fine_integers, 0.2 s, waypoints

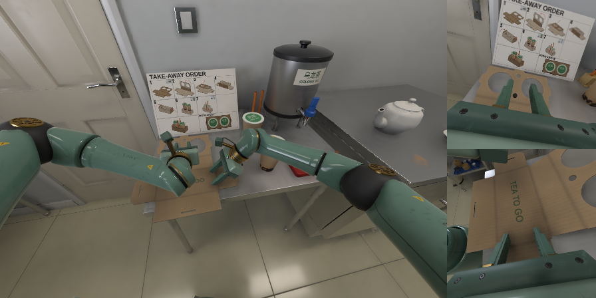R 516 102 17, -23 62 -75, 94 35 0, 48. L 564 225 114, 88 32 -34, 34 -94 0, 33. Base. Camera 185 13 489, 71 11 -69, 15 -99 0
51588,10175,1725,-14205,-20482,-5393,4847,56381,22529,11415,-23782,-4167,-16742,3322,0,0,0

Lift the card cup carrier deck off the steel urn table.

51599,10207,1303,-14252,-20518,-5367,4837,55937,22461,11554,-23736,-3904,-16706,7322,3,1,-2
